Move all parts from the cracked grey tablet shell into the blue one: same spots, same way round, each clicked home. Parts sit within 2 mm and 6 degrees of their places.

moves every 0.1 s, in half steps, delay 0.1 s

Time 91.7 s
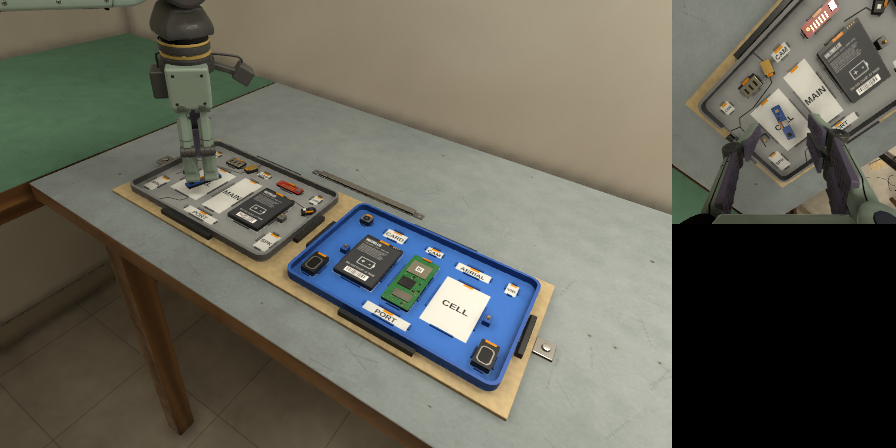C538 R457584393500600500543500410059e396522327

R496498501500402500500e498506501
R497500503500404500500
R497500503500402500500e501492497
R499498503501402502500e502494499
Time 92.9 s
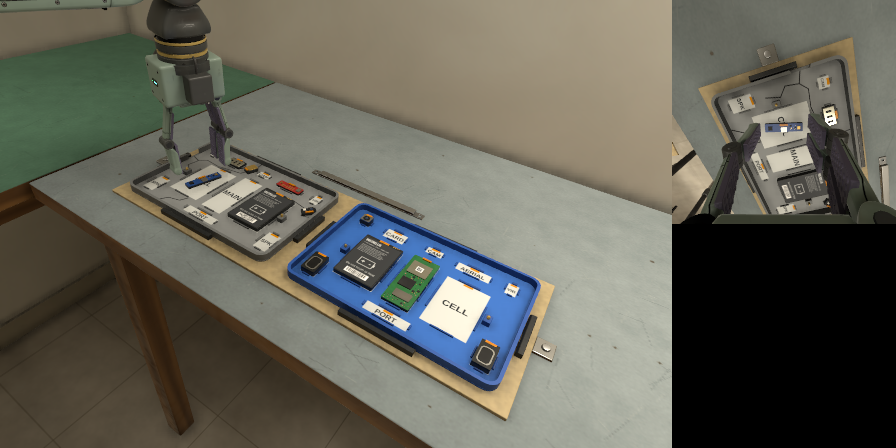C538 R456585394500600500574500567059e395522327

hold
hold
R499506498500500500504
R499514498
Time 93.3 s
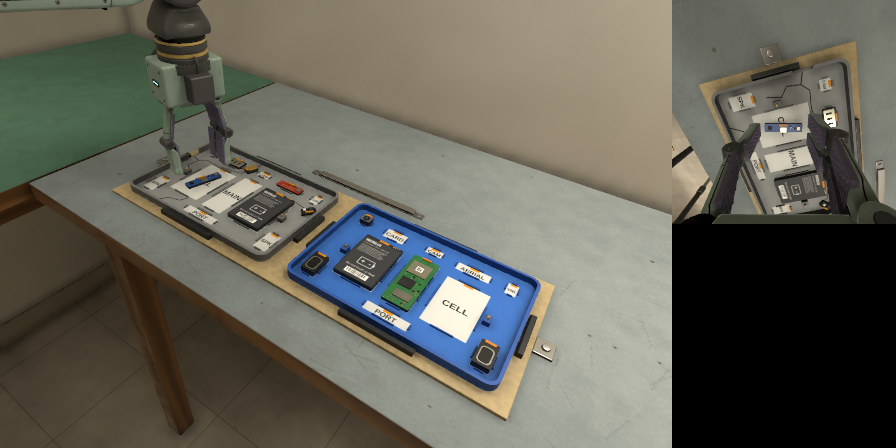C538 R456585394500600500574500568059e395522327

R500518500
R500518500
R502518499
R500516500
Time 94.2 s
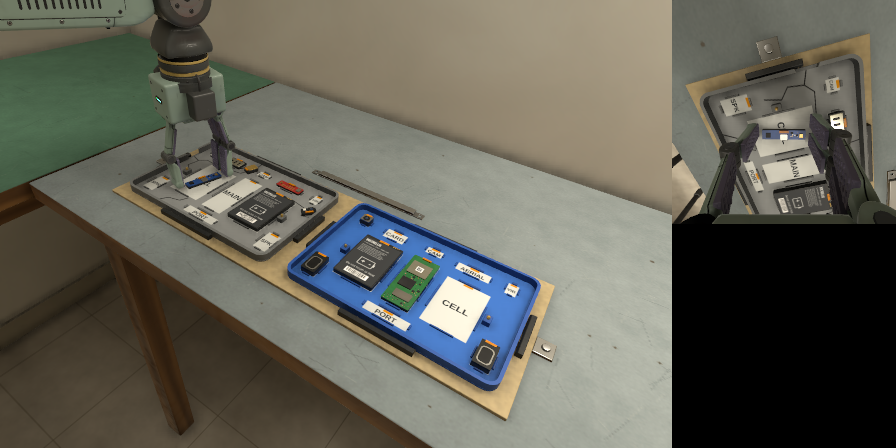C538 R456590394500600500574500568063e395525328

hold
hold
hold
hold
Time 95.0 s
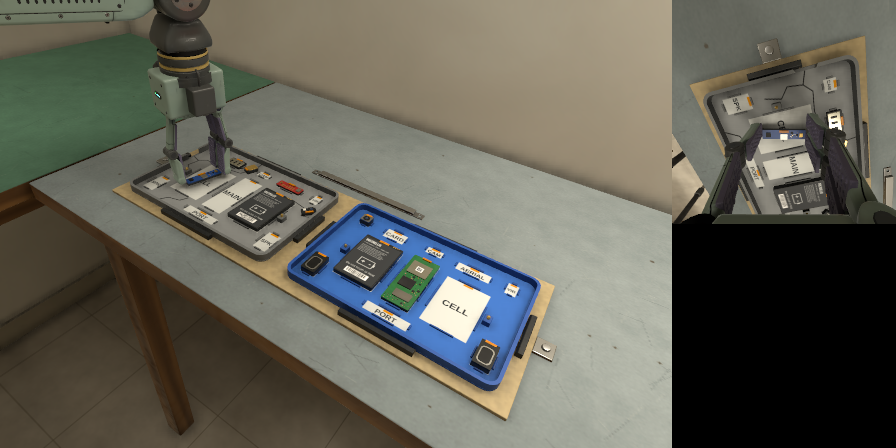C538 R456587394500600500574500568055e395524327

R527480476500514500500
R557484450500530500500
R583482429500546500500
R594484418500552500500
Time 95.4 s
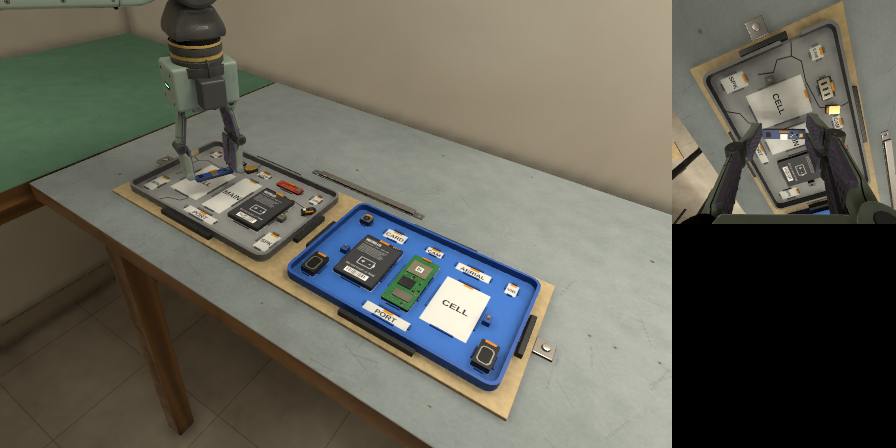C538 R465582386500600500584500555055e396521327

R594490416498552501500
R594494416498552501500
R597496415497552499500
R595500416497552499500e547506538
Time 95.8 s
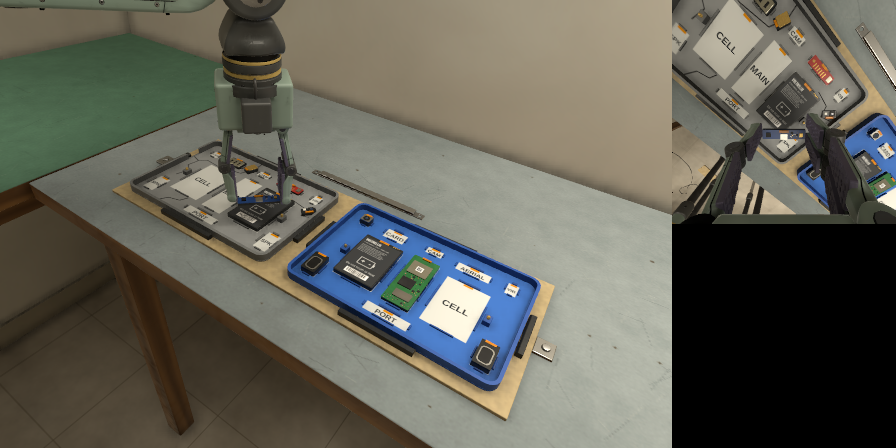C538 R485580368499600501598501519055e402518331

R595502416499552498500
R595508416499552498500
R595510416499552498500
R597514415500554500500
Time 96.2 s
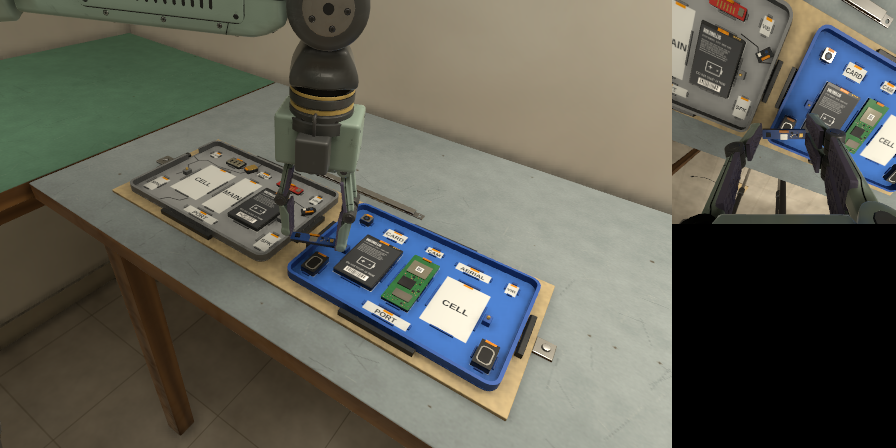C538 R505581350500600500598500480055e413518339

R592518419500550500500
R575520436499540498500
R554520454497530499500
R527512476497516499500
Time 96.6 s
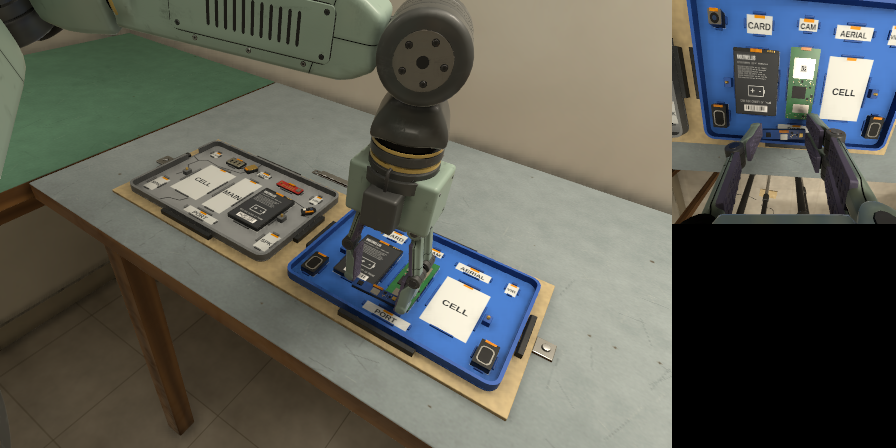C538 R523585335500600501586501449055e433519347

R508504493
hold
hold
R500506500
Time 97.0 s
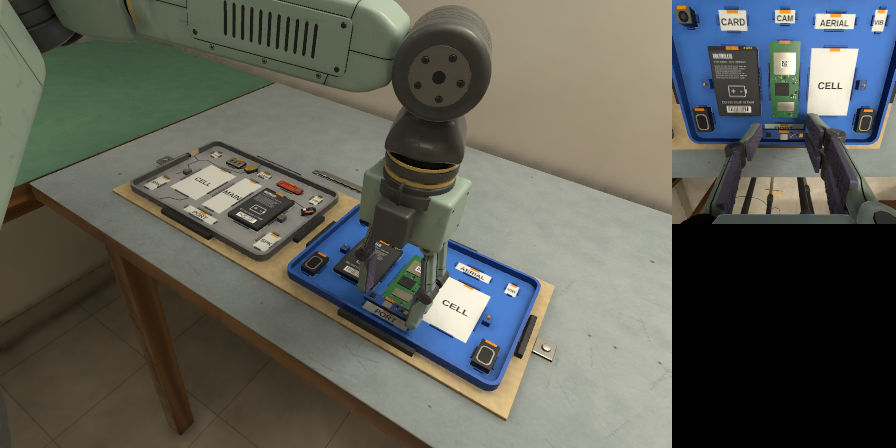C538 R525586333500600500584500445055e436520349

R499512498
R499516498
R500518500
R500518500
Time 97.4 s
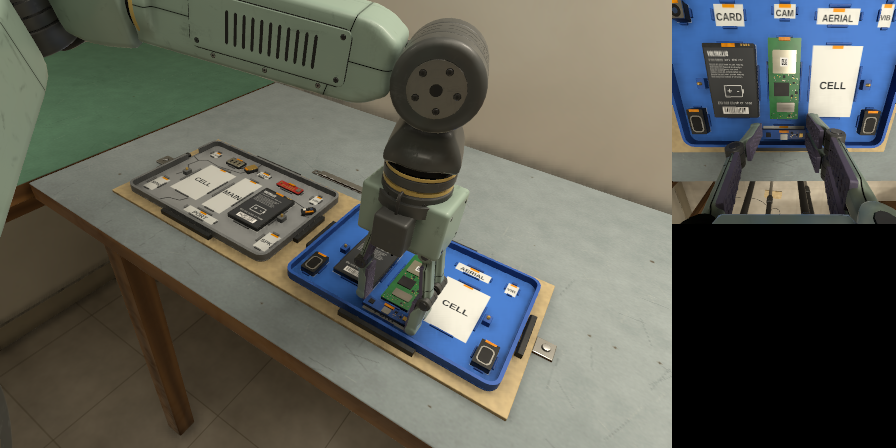C538 R525589332500600500584500445055e437521349

R500518500
R500520500e502514506
R500526500e500518506
R500528500
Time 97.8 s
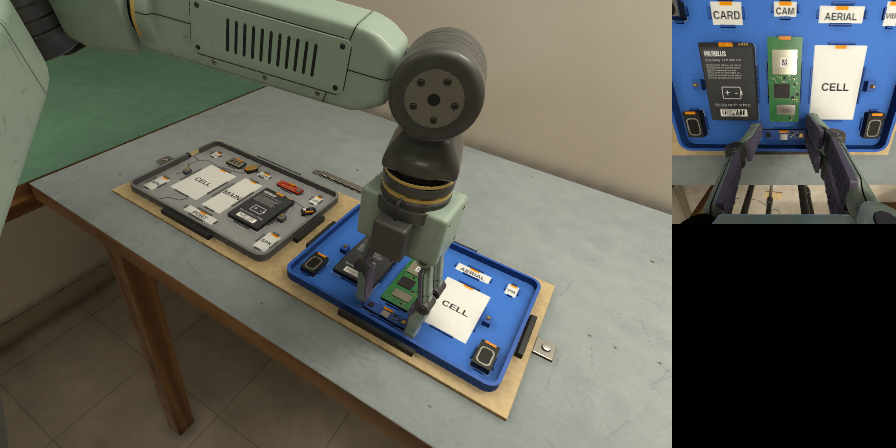C538 R525590332500600500584500445055e437522350

R500524500
R500512500
R500500500
R500496500
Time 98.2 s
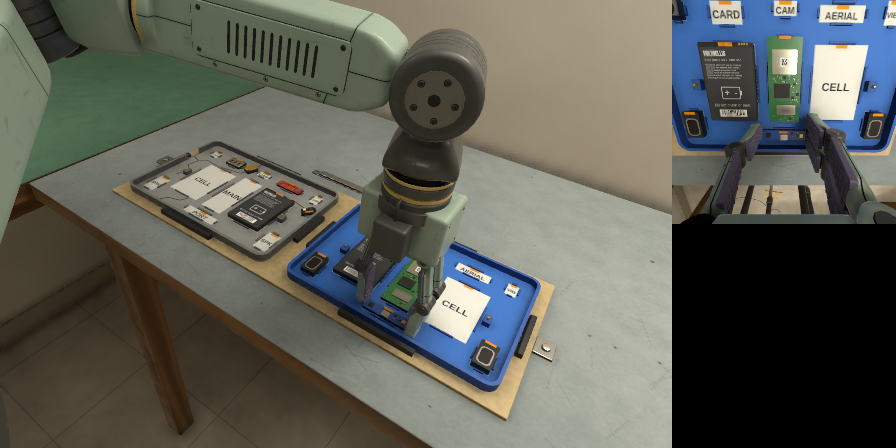C538 R525590332500600500584500445055e437522350

R500492500
hold
R500496500
hold
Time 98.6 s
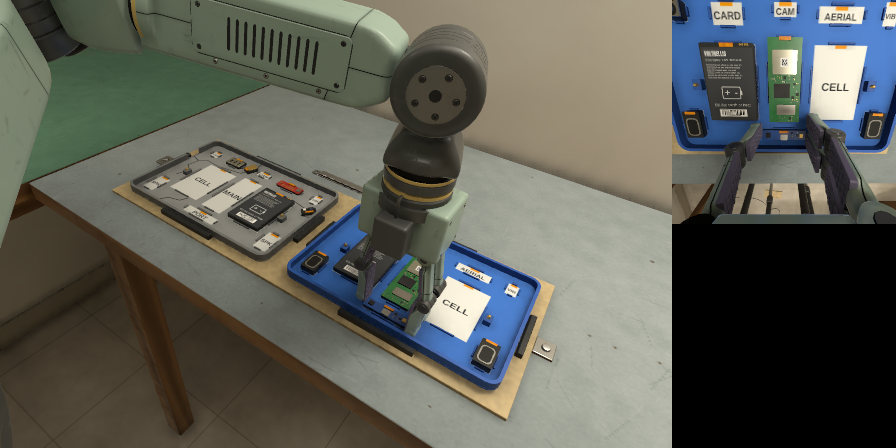C538 R525589332500600499584500445055e437522350

hold
R500502500
R500506500
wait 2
R500500500500500500500
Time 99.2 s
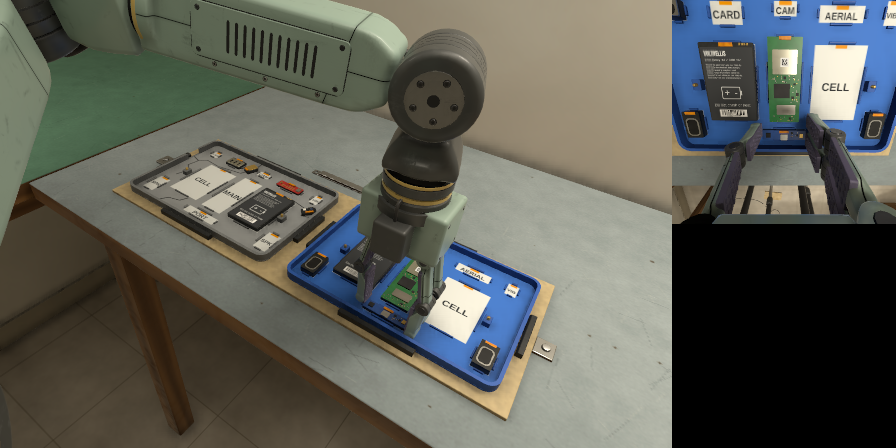C538 R525590332500600500584500445055e437522350

hold
R500500500500500500510
R500500500500500500504
hold
hold
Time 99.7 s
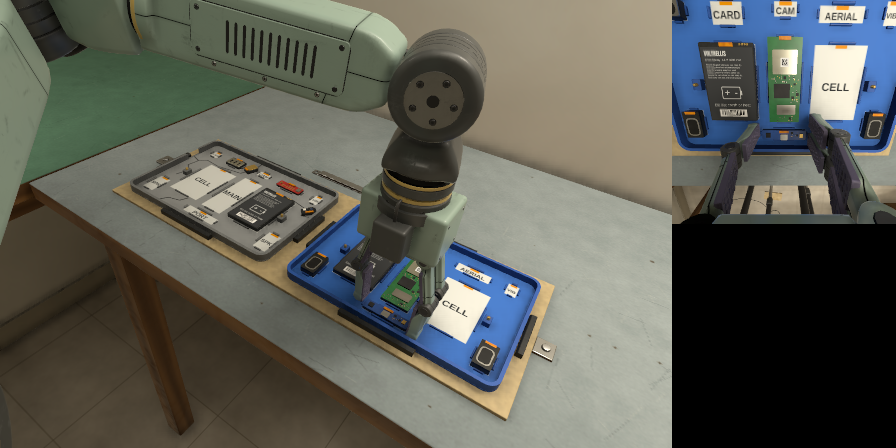C538 R525590332500600500584500445059e437522350

R500498500
R500482500
R500468500
R500474500
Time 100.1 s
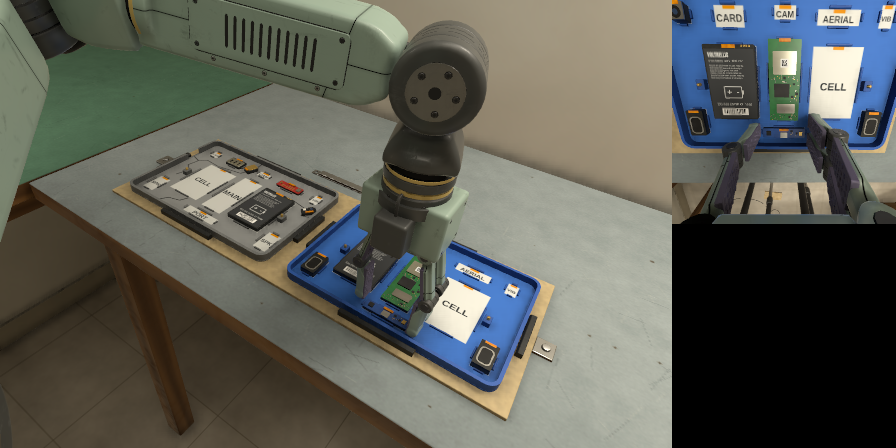C538 R525588332500600500584500445059e437521349

hold
hold
hold
R483490517500518500532
R464480536500538500500
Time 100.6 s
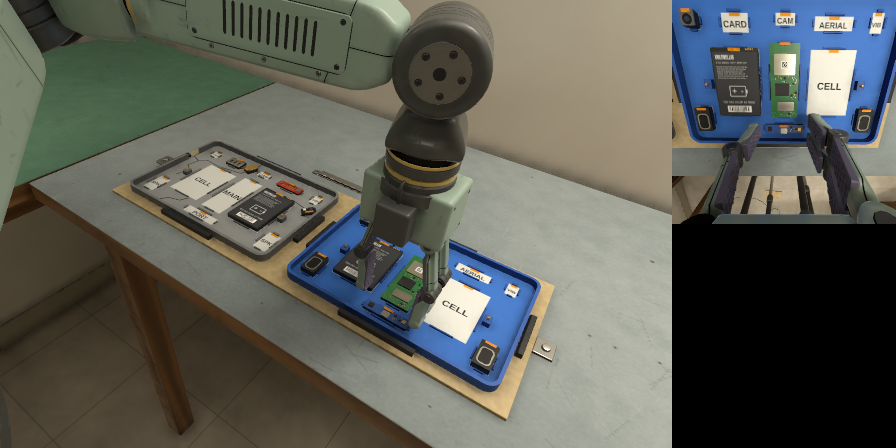C538 R525585332500600500584500445059e436520349

R442480558500558500500
R429482576500574500500
R421488583501582502500
R419494583501586502500
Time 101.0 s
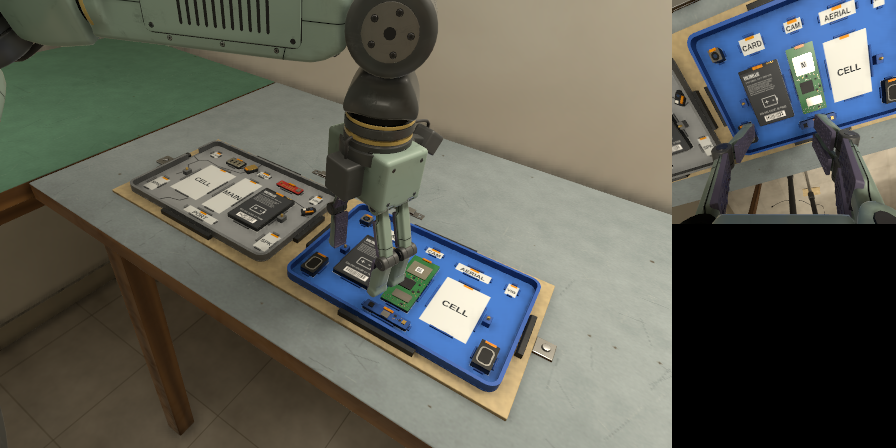C538 R514581344501600500556500417077e424525347

R420502581501584502500
R419508583501586502500
R423514582500584500500e450516473
R426520579500580500500e457512475
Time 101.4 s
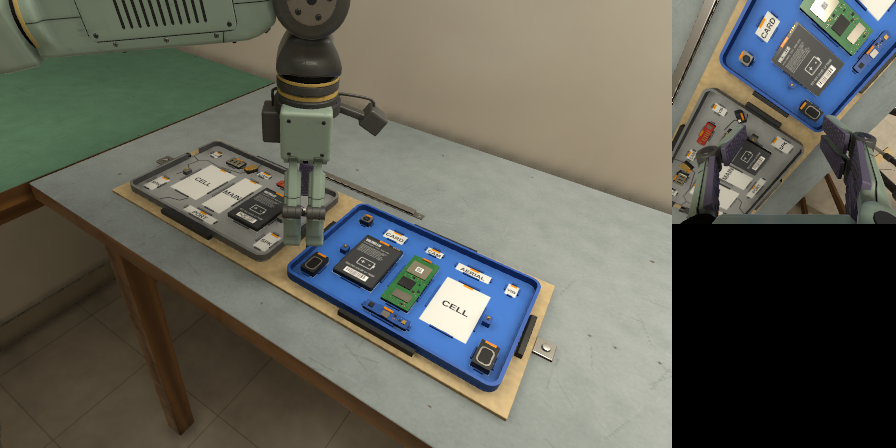C538 R497581362500600500496500400091e410535342

R436524565503566501500e468518482
R453526548503550501500
R477516525503526501500
hold
